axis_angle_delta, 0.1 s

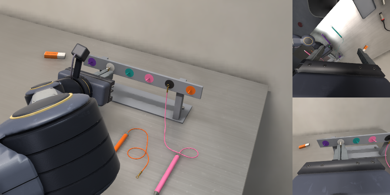R 567 291 87, 69 69 -21, 71 -71 -1, 2. L 380 336 294, 0 0 -100, 0 100 0, 110. Camera 355 -389 501, 36 76 -55, 92 -37 8

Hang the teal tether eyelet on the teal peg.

right position: -0.2 -0.1 0.0; gripper: 0.0
left rotation: 0.71 -0.70 -0.07 0.1
